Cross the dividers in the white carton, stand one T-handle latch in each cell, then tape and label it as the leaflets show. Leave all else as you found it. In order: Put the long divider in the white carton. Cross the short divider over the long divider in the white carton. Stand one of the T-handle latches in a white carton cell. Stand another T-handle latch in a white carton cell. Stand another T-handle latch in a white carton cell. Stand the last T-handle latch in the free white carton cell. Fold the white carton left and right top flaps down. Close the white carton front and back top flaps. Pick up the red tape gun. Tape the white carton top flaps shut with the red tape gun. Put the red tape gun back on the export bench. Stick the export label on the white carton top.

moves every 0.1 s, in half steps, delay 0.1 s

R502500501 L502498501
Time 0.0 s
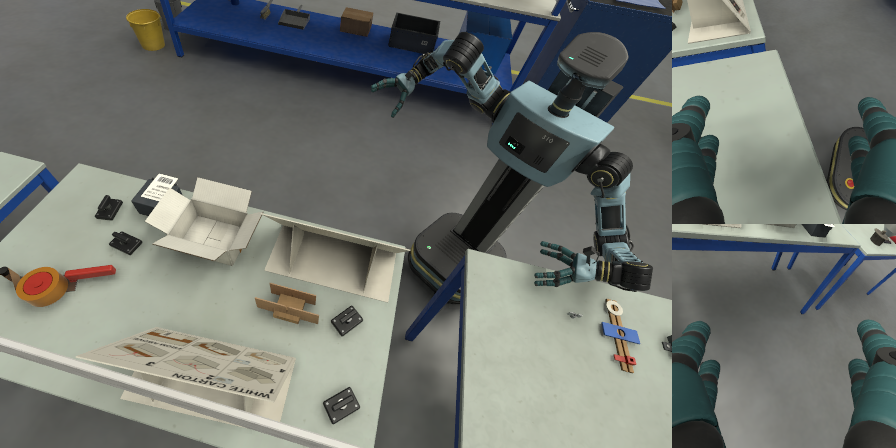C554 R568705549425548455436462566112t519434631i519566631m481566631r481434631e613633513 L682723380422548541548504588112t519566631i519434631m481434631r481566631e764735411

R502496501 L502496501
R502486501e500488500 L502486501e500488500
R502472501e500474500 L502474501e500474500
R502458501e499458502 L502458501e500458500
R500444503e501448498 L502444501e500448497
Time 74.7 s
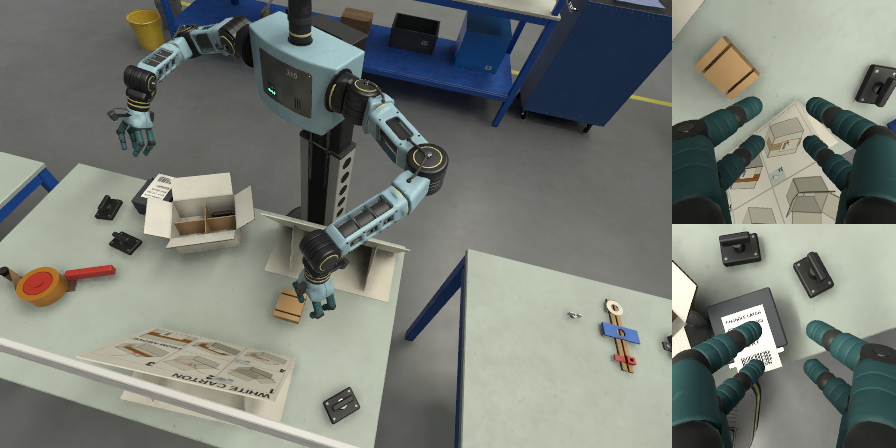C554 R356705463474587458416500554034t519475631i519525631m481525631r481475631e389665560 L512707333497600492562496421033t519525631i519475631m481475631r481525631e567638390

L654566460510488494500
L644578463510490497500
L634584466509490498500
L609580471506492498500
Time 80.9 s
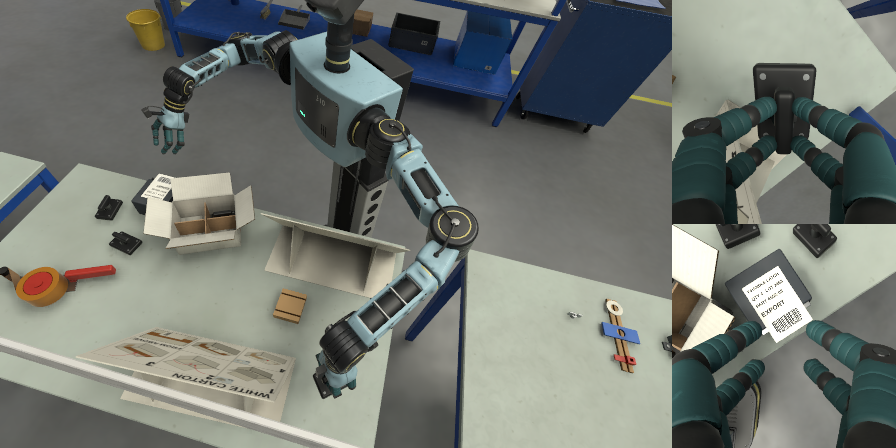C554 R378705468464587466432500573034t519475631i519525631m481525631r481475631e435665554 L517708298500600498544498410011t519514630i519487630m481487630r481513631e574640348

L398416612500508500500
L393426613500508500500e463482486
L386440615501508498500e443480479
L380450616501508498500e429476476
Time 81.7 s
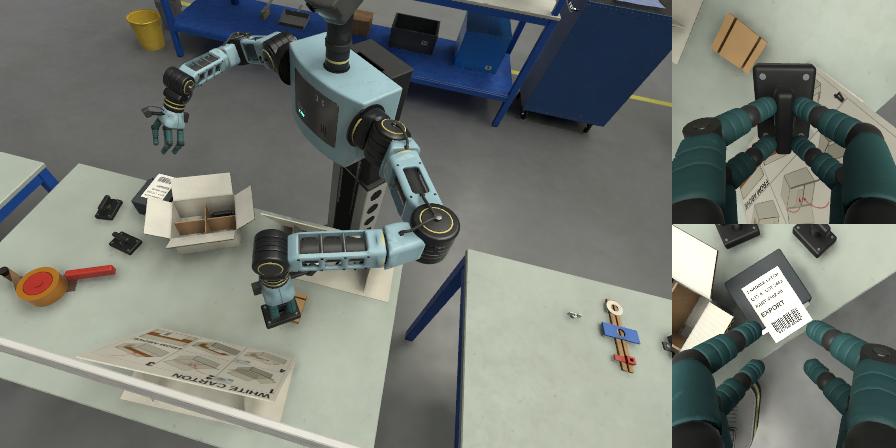C554 R378705468464587466432500573034t519475631i519525631m481525631r481475631e435665554 L481691333501600497537497407011t519514630i519487630m481487630r481513631e556634343

L368494613502510501500
L369498615499510502500
L374502619499510502500
L377502624499508502500
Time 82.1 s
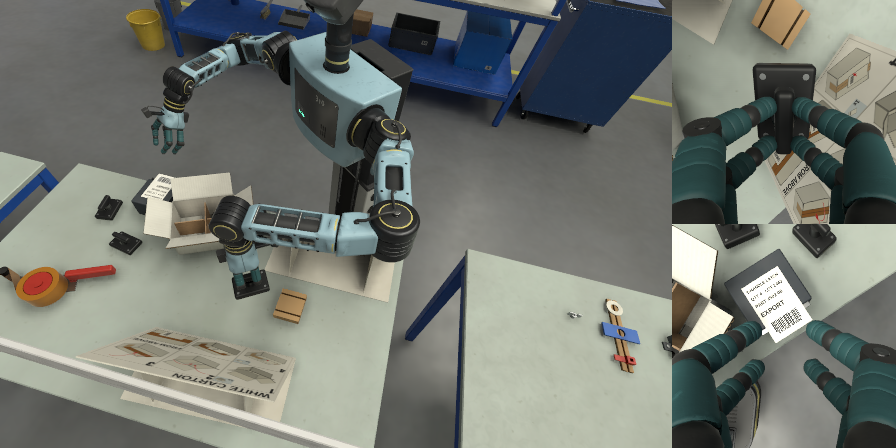C554 R378705468464587466432500573034t519475631i519525631m481525631r481475631e435665554 L461691350502600496532496405011t519514630i519487630m481487630r481513631e536632343

L383504630499508502500
L391506636499508502500
L402506644500508503500e376496557
L415508651502508501500
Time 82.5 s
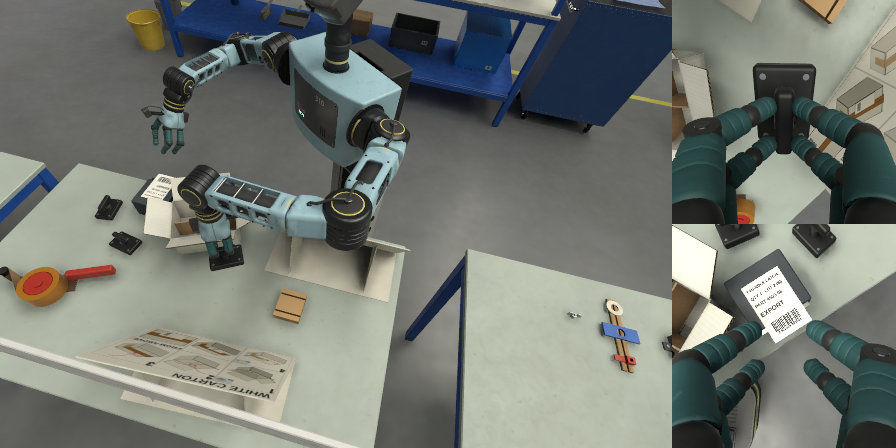C554 R378705468464587466432500573034t519475631i519525631m481525631r481475631e435665554 L443692370502600495528495404011t519514630i519487630m481487630r481513631e515631349

L429510658502506501500
L441514662502506501500
L453526663500506503500
L460544656500506503500
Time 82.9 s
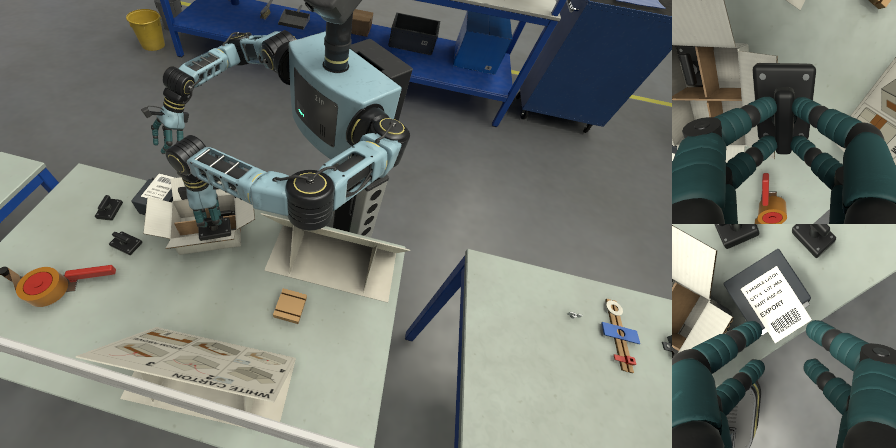C554 R378706468464587466432500573034t519475631i519525631m481525631r481475631e435665554 L431695397502600495525495403011t519514630i519487630m481487630r481513631e499632361

L468574634499506502500
L475598607
L483604572502504501500
L491592543
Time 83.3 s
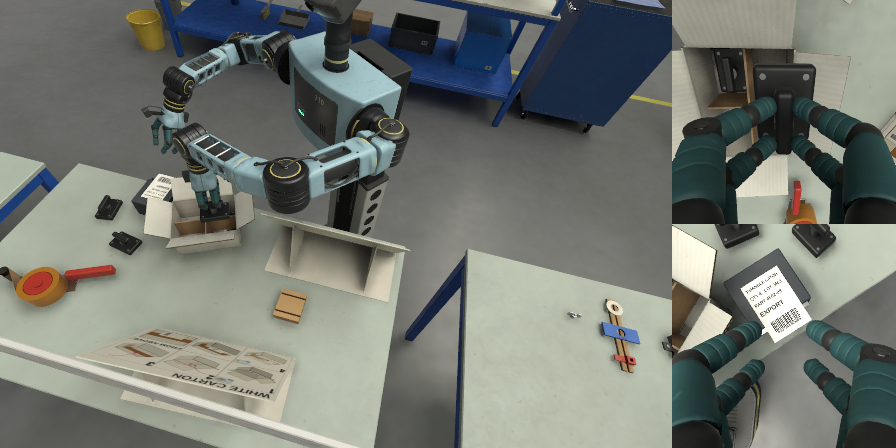C554 R378706468464587466432500573034t519475631i519525631m481525631r481475631e435665554 L427707412502600494523494403011t519514630i519487630m481487630r481513631e488638372

L498564520
hold
hold
hold
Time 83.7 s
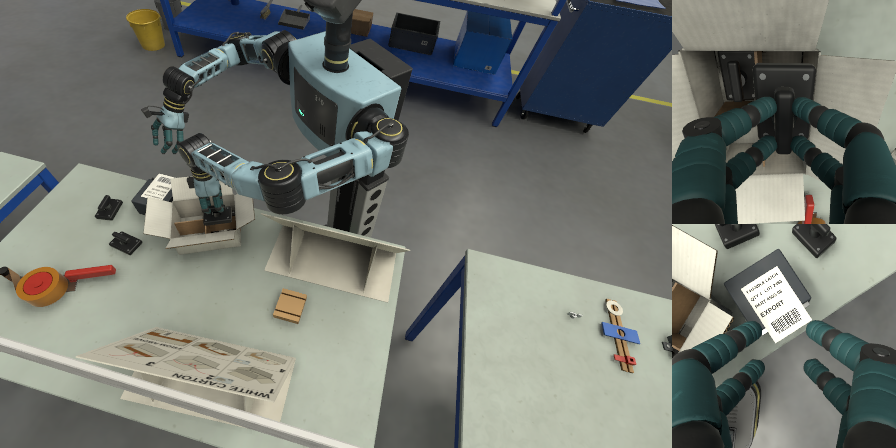C554 R378705468464587466432500573034t519475631i519525631m481525631r481475631e435665554 L427715415501600495522495403011t519514630i519487630m481487630r481513631e487642375

hold
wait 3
L506498499
hold
hold
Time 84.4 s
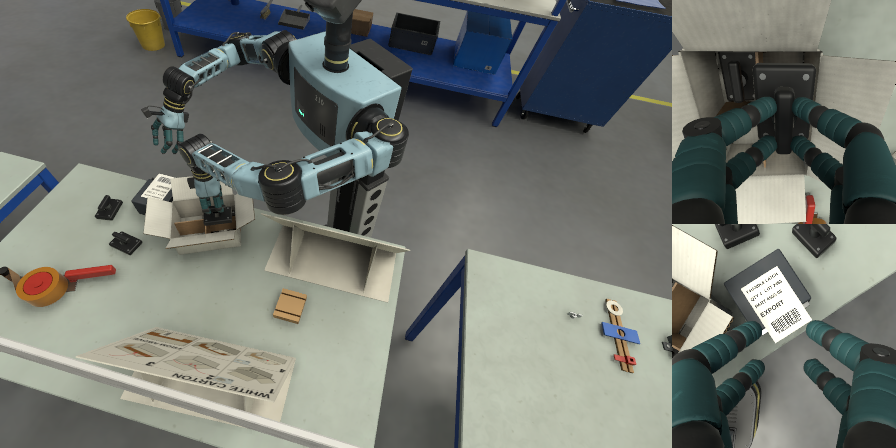C554 R378706468464587466432500573034t519475631i519525631m481525631r481475631e435665554 L427716415501600495522495403011t519514630i519487630m481487630r481513631e487643375

L504498498
hold
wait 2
L503522500
L503546500
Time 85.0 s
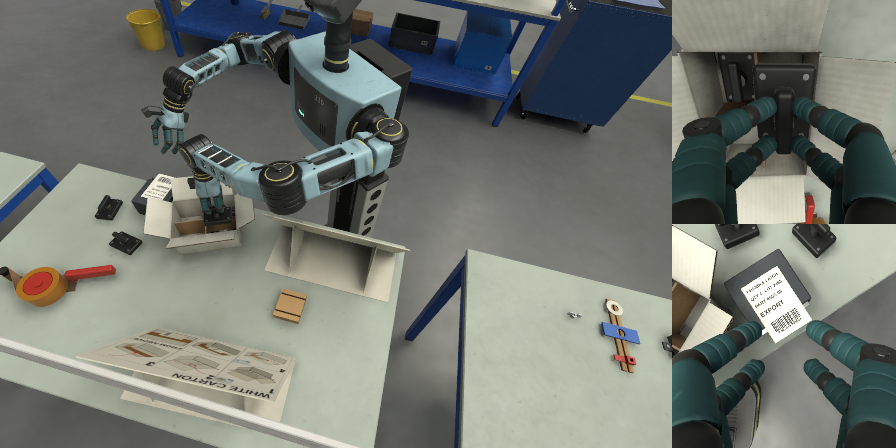C554 R378705468464587466432500573034t519475631i519525631m481525631r481475631e435665554 L427716415501600495522495403011t519514630i519487630m481487630r481513631e487643374

L503572500
L503582500
L501584498
L503580500
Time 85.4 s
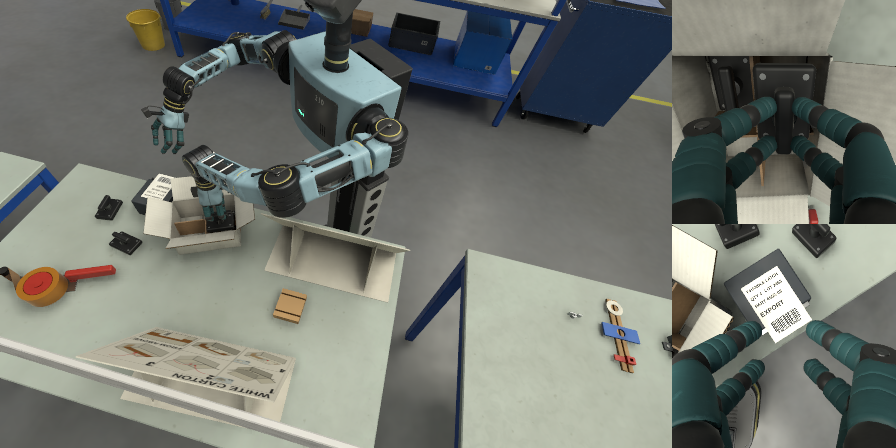C554 R378706468464587466432500573034t519475631i519525631m481525631r481475631e435665554 L427728414502600495522495403011t519514630i519487630m481487630r481513631e487649377

L504570501
L504558501
L503540500
L503526500
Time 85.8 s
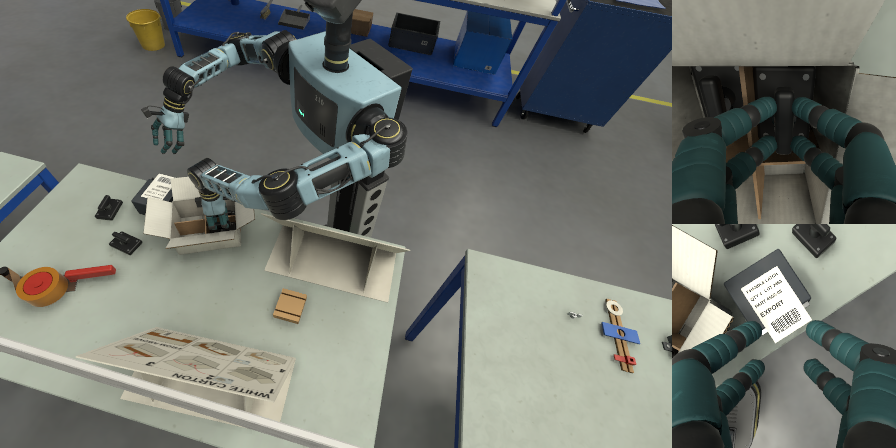C554 R378706468464587466432500573034t519475631i519525631m481525631r481475631e435665554 L427739414502600495522495403011t519514630i519487630m481487630r481513631e486655380

L503514500
hold
hold
hold
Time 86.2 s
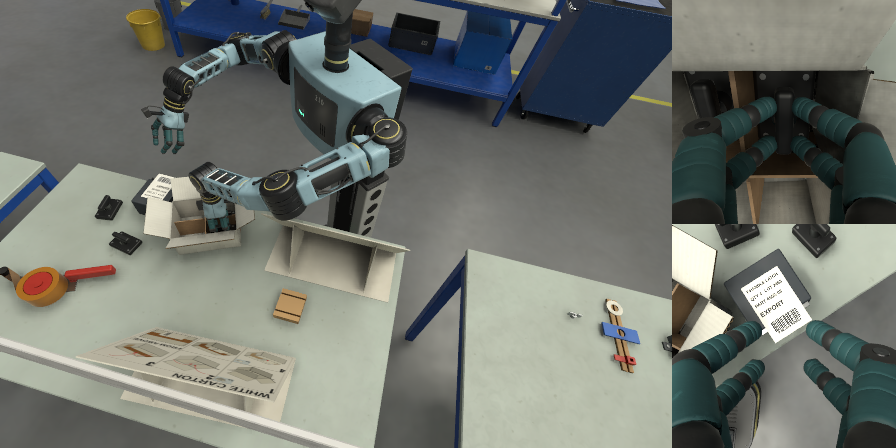C554 R378706468464587466432500573034t519475631i519525631m481525631r481475631e435665554 L427741414501600495522495403011t519514630i519487630m481487630r481513631e486656380

hold
Lt500495498i500509496m500509496r500491496
L503492500t500499500i500499500m500501500r500500499
L503472500t500502500i500498500m500498500r500502500
L503444500t500504500i500496500m500496500r500504500
L503406500500504500500t500511500i500490500m500489500r500511500
L504376501501512498500t500517500i500483500m500482500r500518500
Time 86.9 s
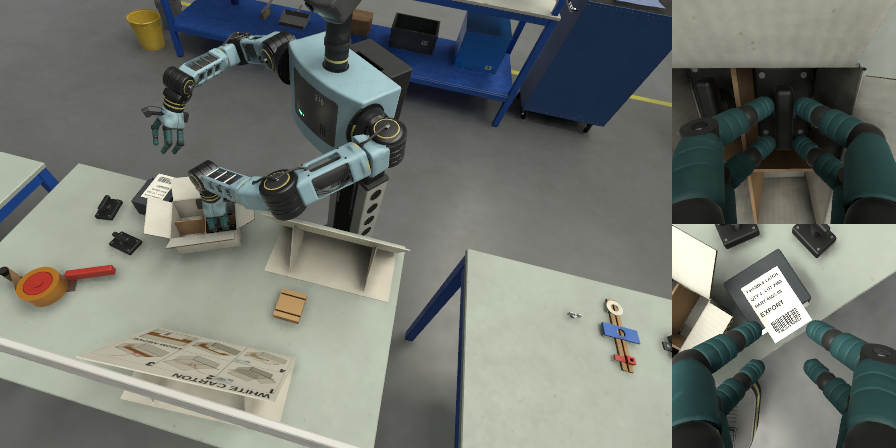C554 R378706468464587466432500573034t519475631i519525631m481525631r481475631e435665554 L427736414501600495522495403017t519517630i519484630m481484631r481516631e487652378

L506360495500548493500m500485500r500515500
R505498503 L508358489499586487500t500509500i500490500
R505498523504496498500 L509370480498618482500m500496500r500504500
R510498549509490494500 L513386472497632480500
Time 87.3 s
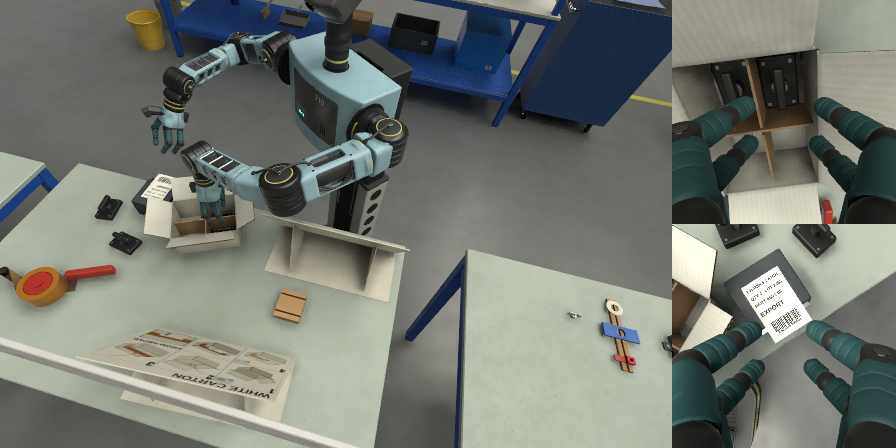C554 R378705469464587466432500573034t519475631i519525631m481525631r481475631e435665554 L427713413503600494487495401048t519533630i519468631m481468631r481532631e487641374

R521498584521478488500 L517402466493638478500
R534500610531468480500 L519412460490640480500
R545510630542456476500 L522422455486640482500
R551522639548450470500 L524430449483640486500
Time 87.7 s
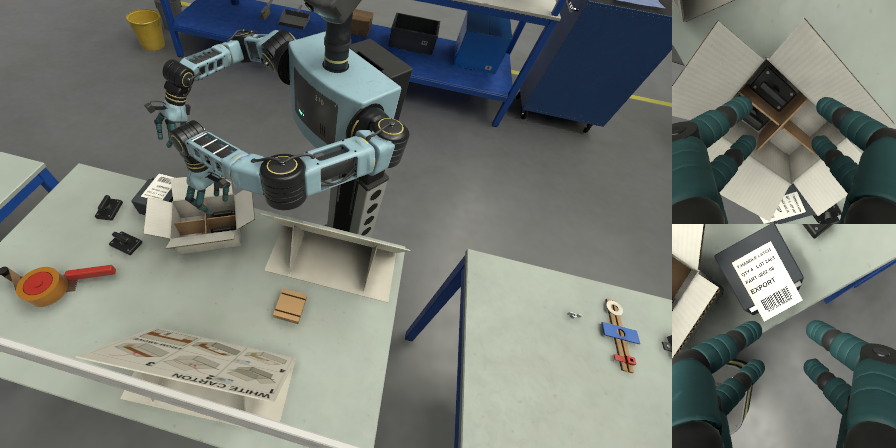C554 R382706484476593473422497562034t519475631i519525631m481525631r481475631e442665559 L430698407506599486422496437049t519533631i519467631m481467631r481533631e489633372

R549542635549448469500 L526438443481640489500
R546556626546452469500 L527446438480640491500
R536558604537462475500 L530450433479640495500
R530552582527472483500 L533454430480640498500
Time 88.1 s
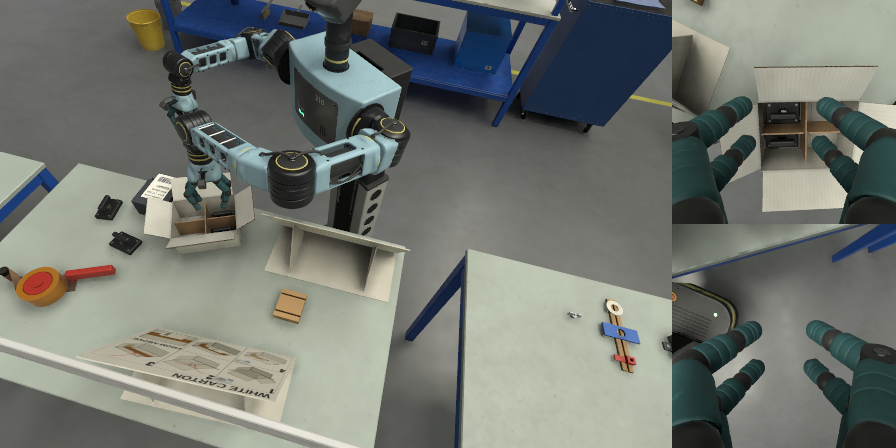C554 R389712502493599490409498541034t519475631i519525631m481525631r481475631e446664562 L432690399497597476400496499049t519533631i519467631m481467631r481533631e496627365

R520534551517484490500 L534454424479640502500
R512518528 L538456419481638506500e617478421
R507506510 L540454413483636510500
L539454410486628512500
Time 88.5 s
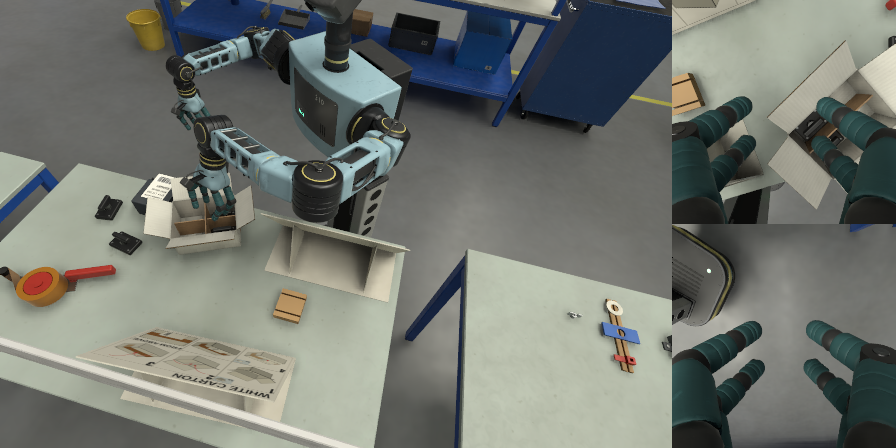C554 R391718511500600499405500533034t519475631i519525631m481525631r481475631e448663563 L437682385473594478433499574049t519533631i519467631m481467631r481533631e513623352

L536454415489610512500
L531460426493586510500
L523472450495554507500
L512484472
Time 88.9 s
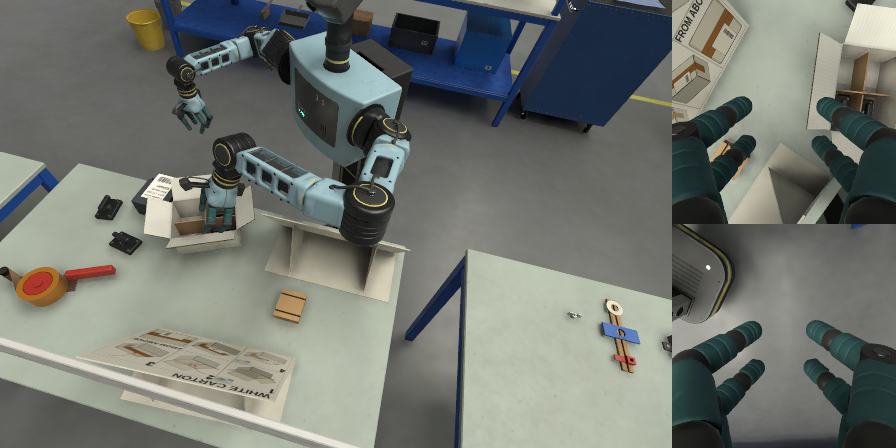C554 R392718511500600499405500533034t519475631i519525631m481525631r481475631e448663563 L442676375460591491476499597049t519533631i519467631m481467631r481533631e533625344

L505494489499512502500
hold
hold
hold
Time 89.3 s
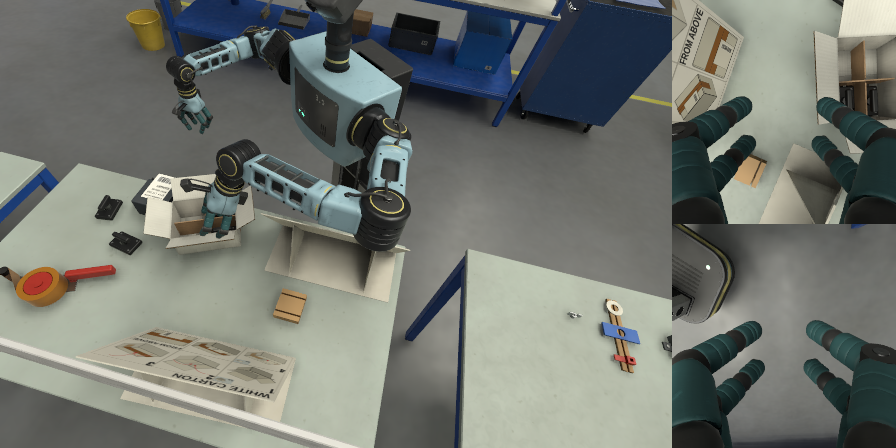C554 R391718511500600499405500533034t519475631i519525631m481525631r481475631e448663563 L442675372458591493484500599049t519533631i519467631m481467631r481533631e535626344

hold
B499498504
B498493510
B497488517
B496483524
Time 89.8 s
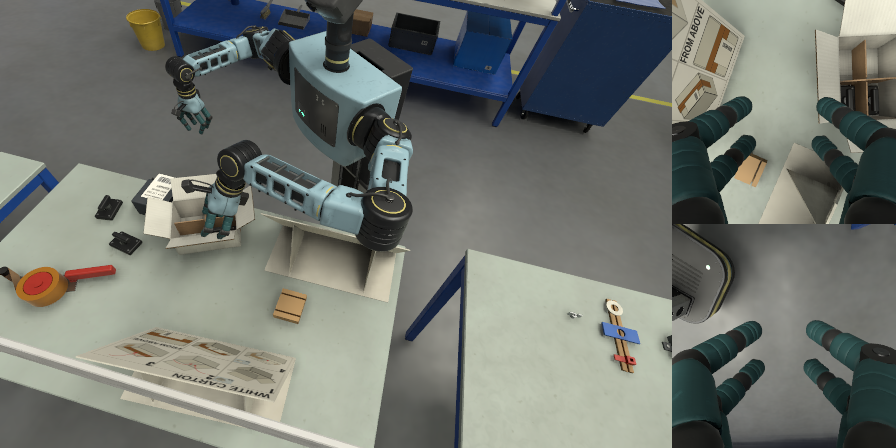C554 R390718510500600500405500531034t519475631i519525631m481525631r481475631e445663563 L444675372458591493483500598049t519533631i519467631m481467631r481533631e537626346

B494478532
B493473539
B492468546
B491464552
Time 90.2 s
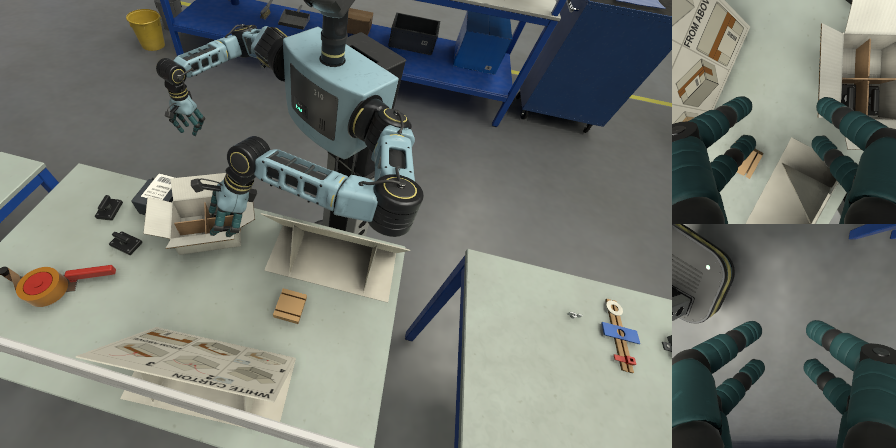C554 R383718506500600500402500522034t519475631i519525631m481525631r481475631e431663564 L449675374459591489473500596049t519533631i519467631m481467631r481533631e545626358

B490459558
B490456563
B490452568
B489449573
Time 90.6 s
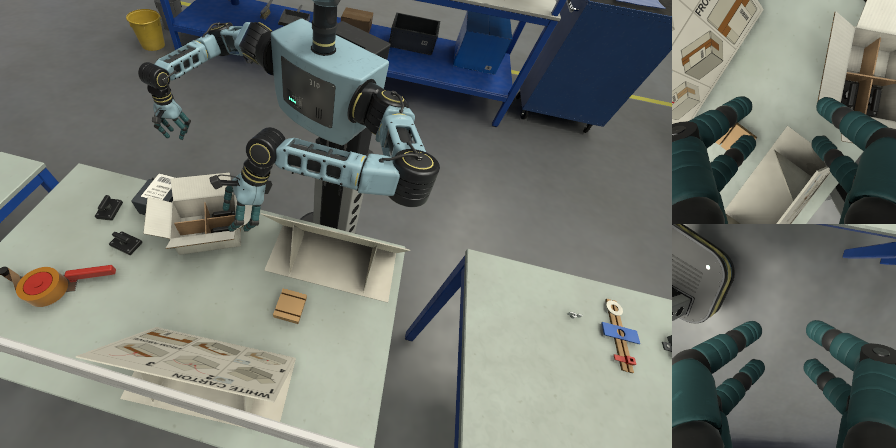C554 R371718497500600500400500505034t519475631i519525631m481525631r481475631e407663563 L459675379462591482457500590049t519533631i519467631m481467631r481533631e556626380

B488446577
B488444581
B488442584
B488440586
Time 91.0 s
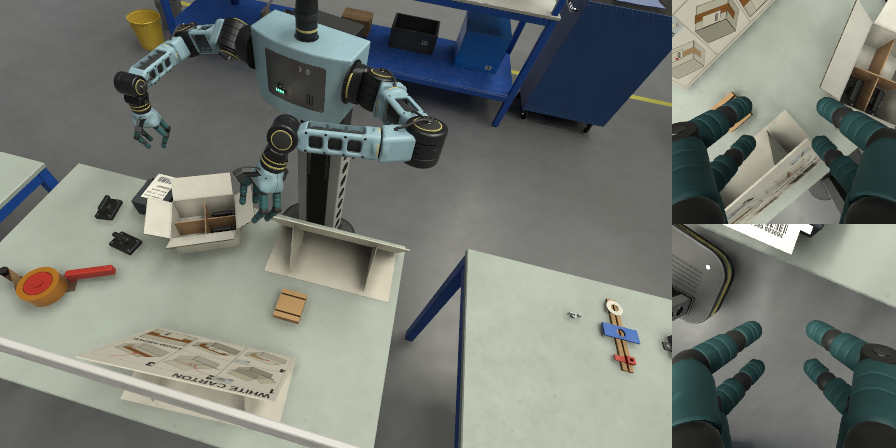C554 R358718483500600500402500482034t519475631i519525631m481525631r481475631e378663554 L470675387467591474438500579049t519533631i519467631m481467631r481533631e565626411

B487439587
B487438589
B487438589
B487437589
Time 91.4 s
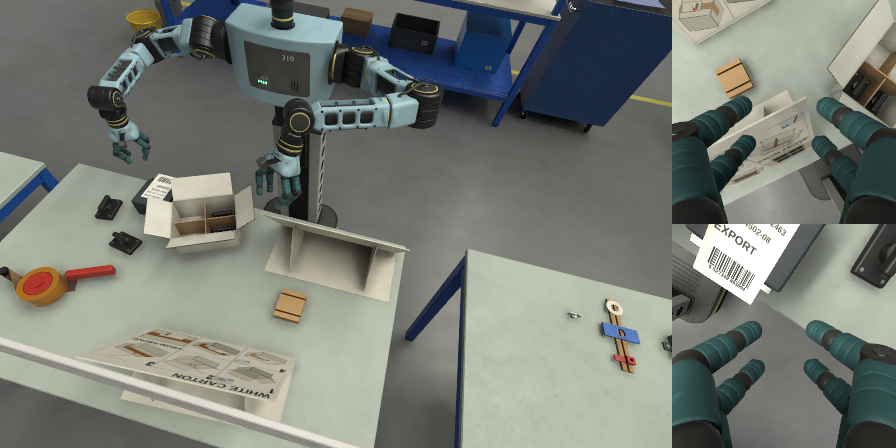C554 R347718463500600500409500458034t519475631i519525631m481525631r481475631e348663537 L480675398474591466420500561049t519533631i519467631m481467631r481533631e566626446

B487438588
B488439587
B488441584
B488443582
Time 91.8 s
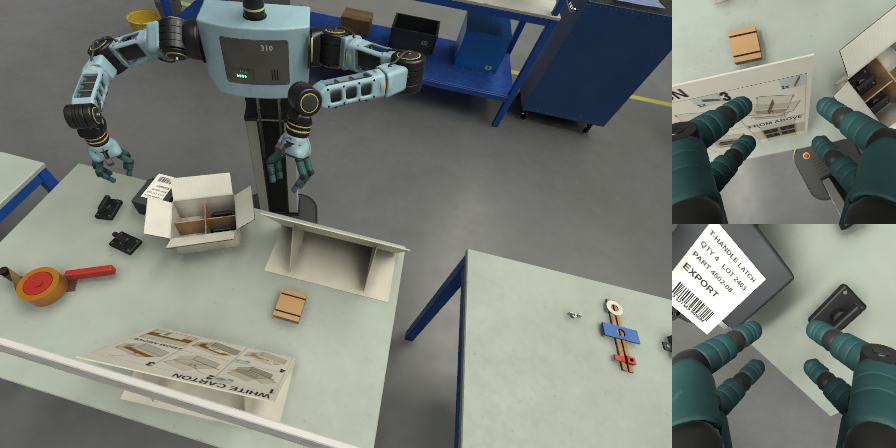C554 R341718439501600500424500435034t519475631i519525631m481525631r481475631e325663514 L486675414485591460407500536049t519533631i519467631m481467631r481533631e558626479

B488446578
B489448575
B489451570
B490455565
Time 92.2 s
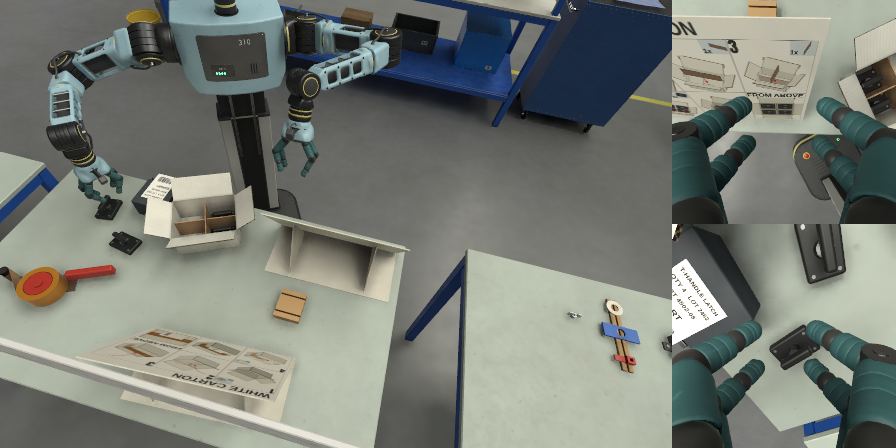C554 R341718422501600500438500421034t519475631i519525631m481525631r481475631e309663490 L489675425493591458402500518049t519533631i519467631m481467631r481533631e544626506

B490459560
B491462554
B492466548
B493471541
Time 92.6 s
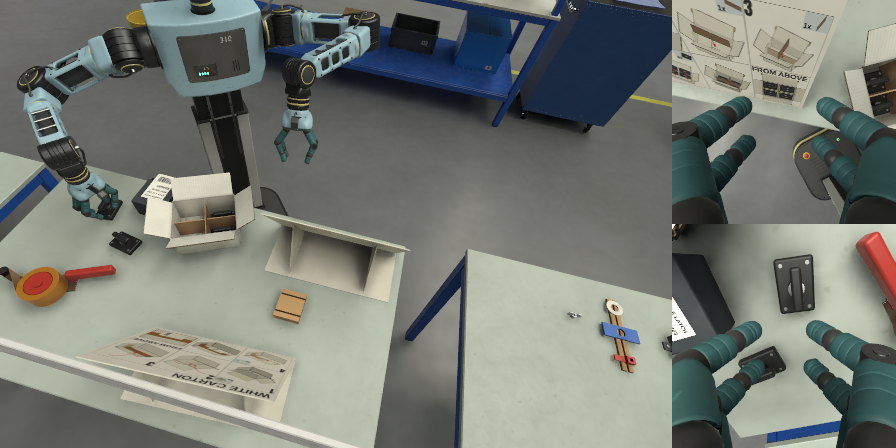C554 R344718408501600500452500412034t519475631i519525631m481525631r481475631e301663470 L489675435500591458400500501049t519533631i519467631m481467631r481533631e531626523

B494477535
B495482527
B496486520
B497491513
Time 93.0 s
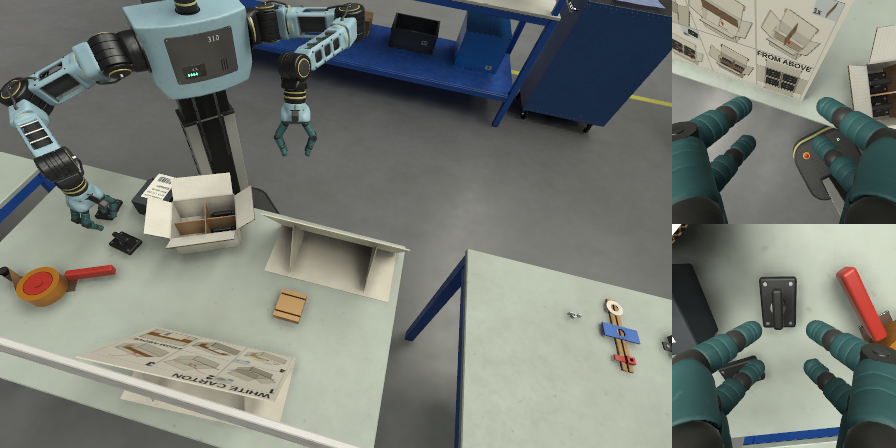C554 R347718400501600500461500408034t519475631i519525631m481525631r481475631e299663460 L488675441504591458400500492049t519533631i519467631m481467631r481533631e523626532

hold
hold
hold
hold
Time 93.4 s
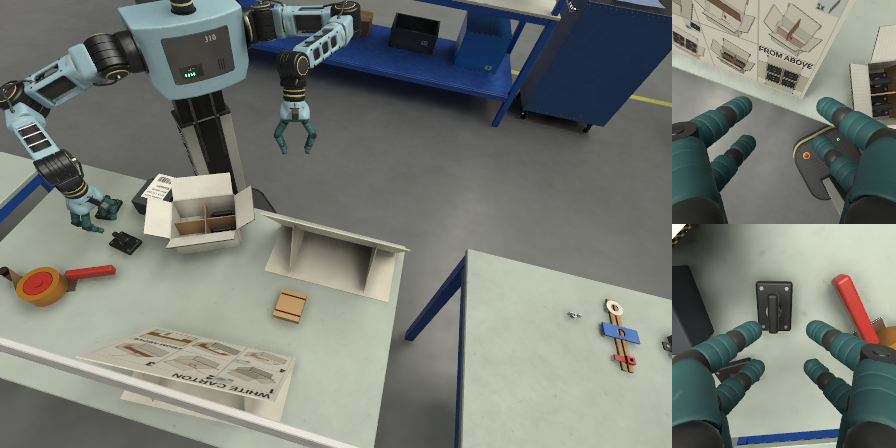C554 R347718399501600500462500407034t519475631i519525631m481525631r481475631e298663458 L488675442504591458401500490049t519533631i519467631m481467631r481533631e522626533

hold
L498498503
hold
hold
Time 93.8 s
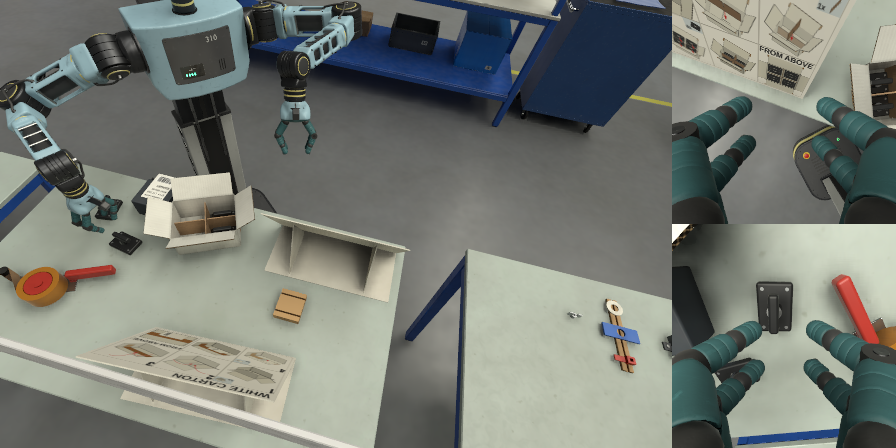C554 R347718399501600500462500407034t519475631i519525631m481525631r481475631e298663459 L488675442504591458401500490049t519533631i519467631m481467631r481533631e522626533

hold
E492506
E470522
E444542
E429553
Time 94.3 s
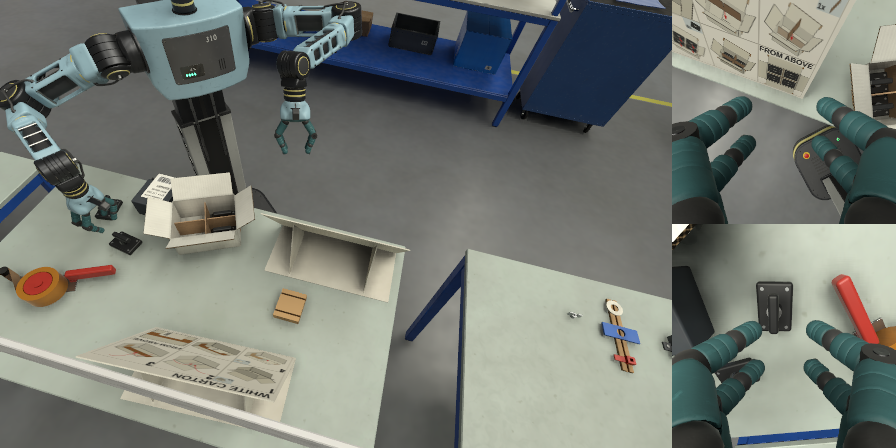C554 R347718399501600500462500407034t519475631i519525631m481525631r481475631e298663459 L488675442504591458401500490049t519533631i519467631m481467631r481533631e522626533

E437548
hold
hold
hold
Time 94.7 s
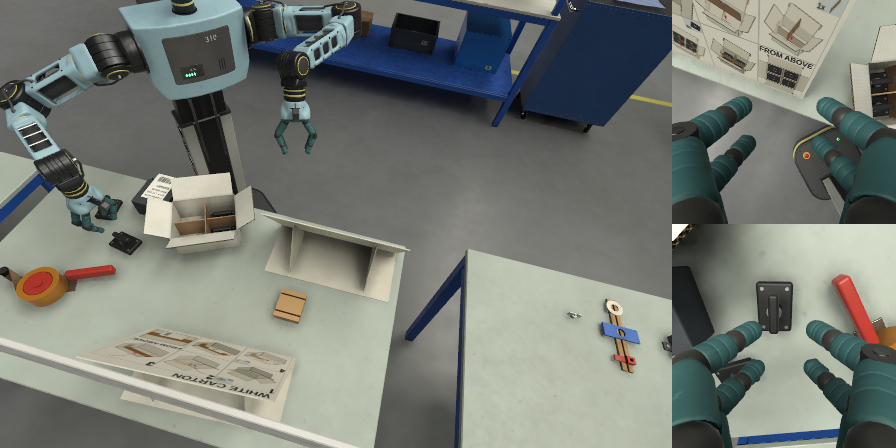C554 R347718399501600500462500407034t519475631i519525631m481525631r481475631e298663459 L488675442504591458401500490049t519533631i519467631m481467631r481533631e522626533

hold
hold
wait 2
R500512515498500500500
R502528525496502501500
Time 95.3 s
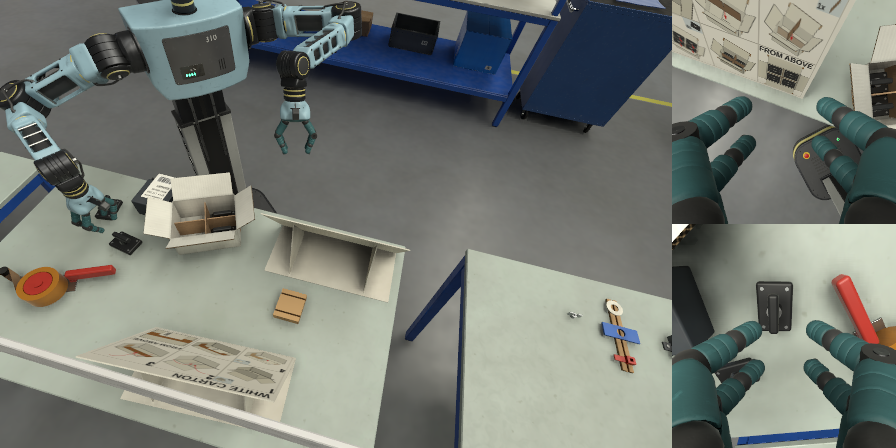C554 R347719400501600500462500407034t519475631i519525631m481525631r481475631e298663459 L488675442504591458401500490049t519533631i519467631m481467631r481533631e522626533

R501560529
R501584527498504501500
R499592520
R500582515502502500500
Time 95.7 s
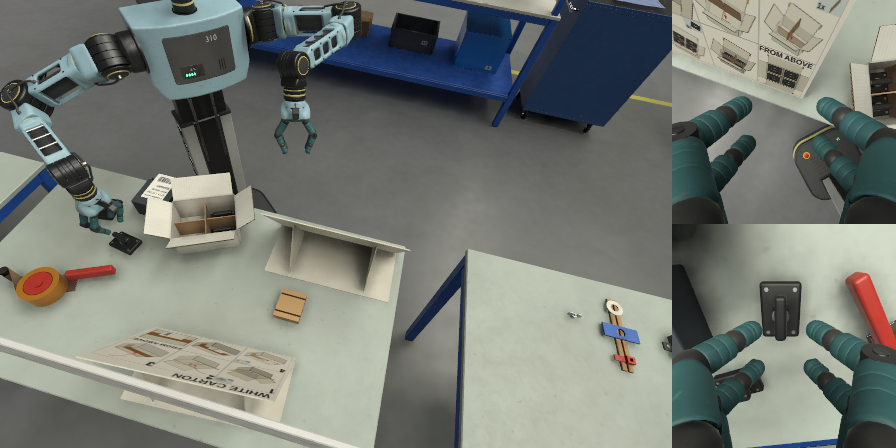C554 R347730403500600499461499408034t519475631i519525631m481525631r481475631e298665462 L488675442504591458401500490049t519533631i519467631m481467631r481533631e522626533

R500554508
hold
hold
R499502504
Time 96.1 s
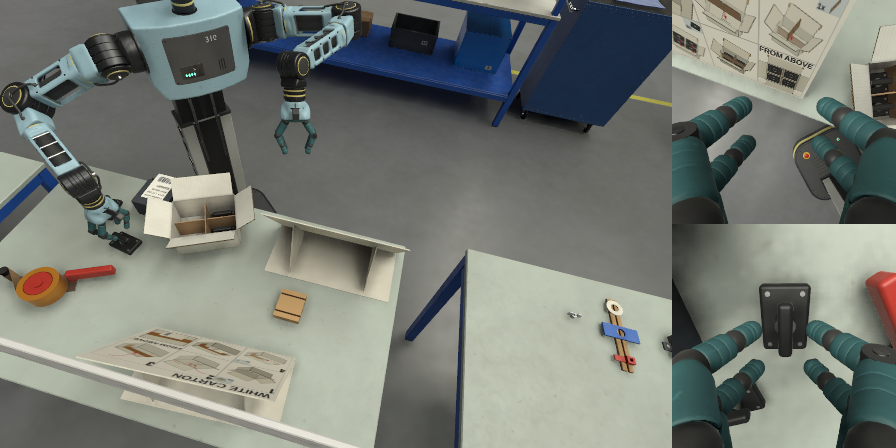C554 R347737404500600500460500408034t519475631i519525631m481525631r481475631e299666461 L488675442504591458401500490049t519533631i519467631m481467631r481533631e522626533

hold
hold
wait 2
R501522502500502500500t500504500i500495500m500495500r500505500
R500544502
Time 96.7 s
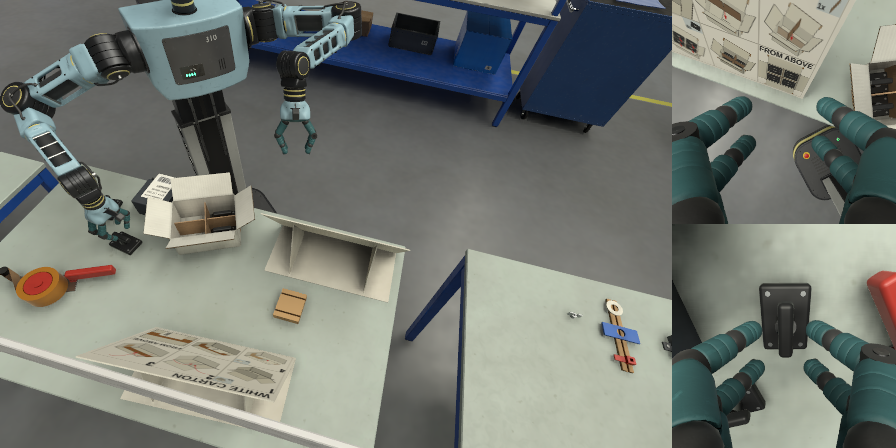C554 R347737404500600500460499408034t519475631i519525631m481525631r481475631e299666461 L488675442504591458401500490049t519533631i519467631m481467631r481533631e522626533

R500552500t500504500i500495500m500495500
R500544500t500504500i500495500m500495500r500505500
R501526502t500504500i500495500m500495500r500505500
Rt500504500i500495500m500495500r500505500
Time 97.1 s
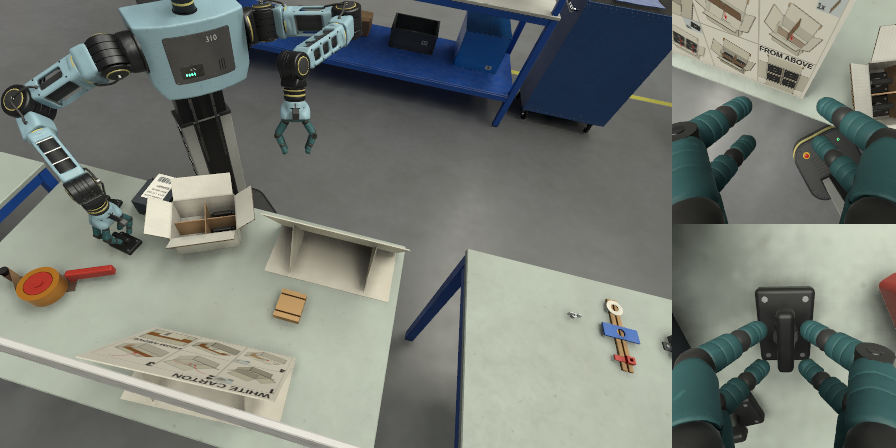C554 R347744404500600500460500409022t519481631i519519631m481519631r481481631e300667459 L488675442504591458401500490049t519533631i519467631m481467631r481533631e522626533

R499504504t500504500i500495500m500495500r500505500
Rt500504500i500495500m500495500r500505500
Rt500504500i500495500m500495500r500505500
Rt500500501i500499500m500499500r500501500
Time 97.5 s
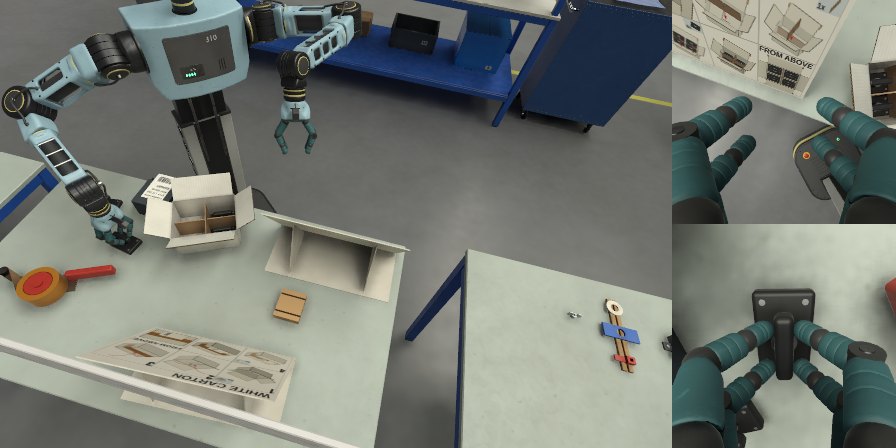C554 R347745404500600500460500409013t519485631i519515632m481515632r481486631e300667459 L488675442504591458401500490049t519533631i519467631m481467631r481533631e522626533

Rt500504499i500492497m500492497r500508497
R500496502t500509496i500485493m500485493r500515493
R501476502t500512494i500480490m500480490r500520490
R501446502498498500500i500481491m500481491r500519491
R504408499489492501500e486488521
R507376496481486503500
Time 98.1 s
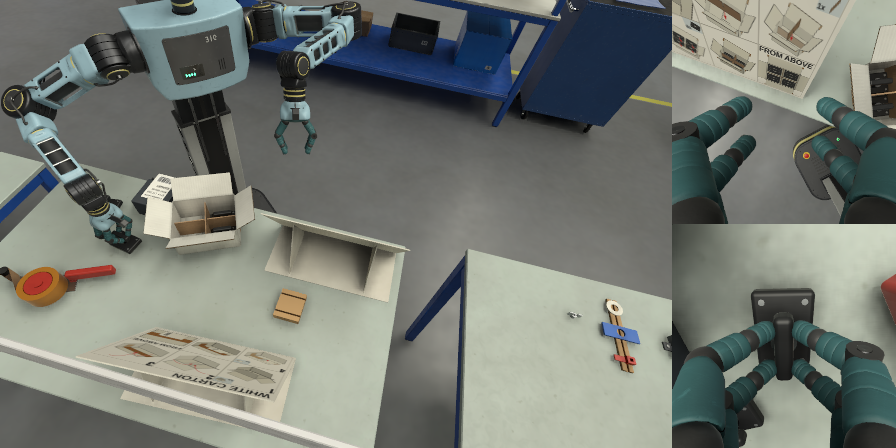C554 R347741404500600499460499408010t519486630i519513631m481513631r481487631e299666461 L488675442504591458401500490049t519533631i519467631m481467631r481533631e522626533

R512354495489480501500
R518342492504474501500
R531338485512470501500
R549342478510466501500
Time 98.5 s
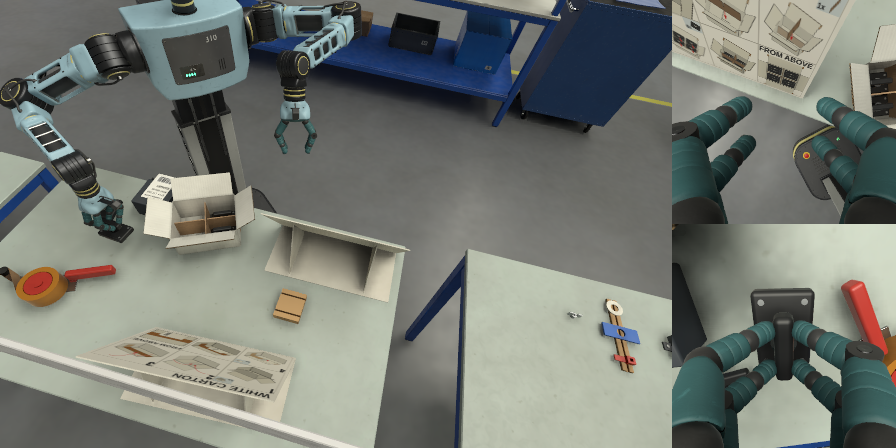C554 R349720402500600495470495405010t519486630i519513631m481513631r481487631e298663460 L488675442504591458401500490049t519533631i519467631m481467631r481533631e522626533

R580360479504462501500
R609388487500460500500
R636432502498460501500
R651474516498462501500
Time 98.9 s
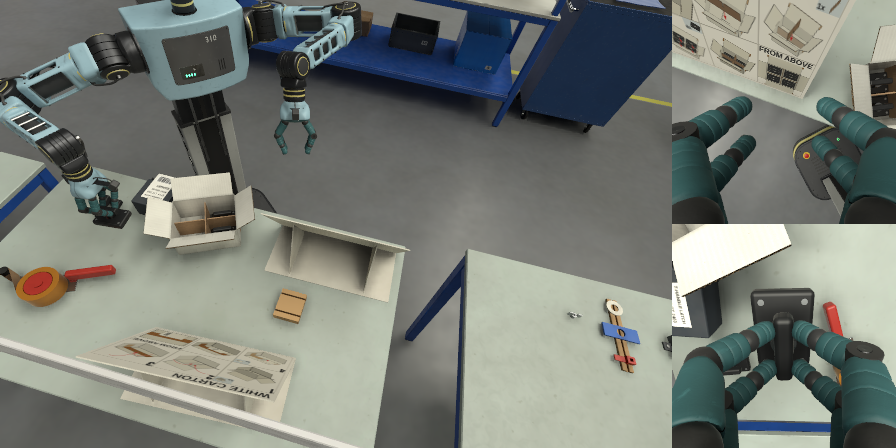C554 R362699399500600497489497401010t519486630i519513631m481513631r481487631e302649444 L488675442504591458401500490049t519533631i519467631m481467631r481533631e522626533

R655516532498464501500e601328390
R650548543498466500500
R638572550495470497500
R625584553494472492500e642426429
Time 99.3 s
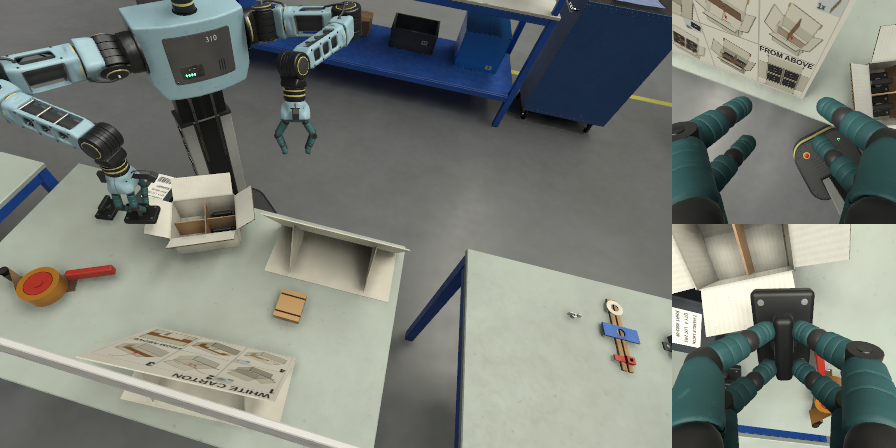C554 R385702402498600495509495400010t519486630i519513631m481513631r481487631e319624427 L488675442504591458401500490049t519533631i519467631m481467631r481533631e522626533

R600580544496478493500e634446446
R575566536501482496500e620462460
R546542522e580478477
R524522512504494499500e546490489
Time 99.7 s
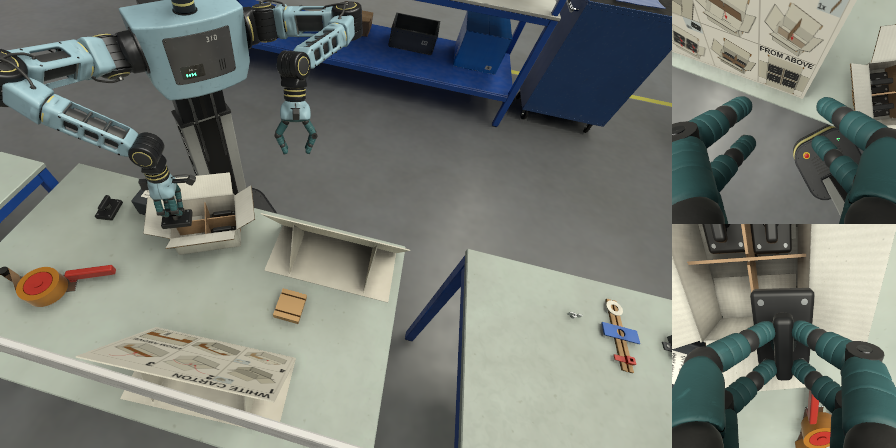C554 R401714408500600494520494402010t519486630i519513631m481513631r481487631e338617420 L489675442504591458401500490049t519533631i519467631m481467631r481533631e522625533

hold
hold
hold
hold
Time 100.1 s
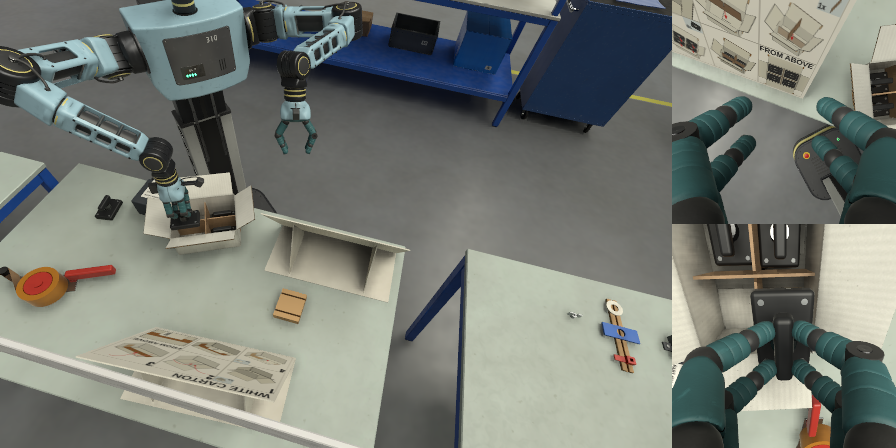C554 R403716409501600495522495403010t519486630i519513631m481513631r481487631e340616419 L488675442504591458401500490049t519533631i519467631m481467631r481533631e522626533

hold
hold
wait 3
R498522501
R498548500
